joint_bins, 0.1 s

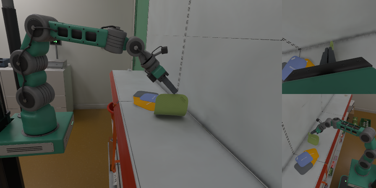R joints 21 -2 21 84 -17 32 -5, 671 -134 1194, 72 0 -70, 0 -100 0, 2. Torso joints 537. Camera 368 -813 1417, 21 92 -33, 98 -20 6

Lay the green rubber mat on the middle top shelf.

133 131 130 128 125 123 124 7 128
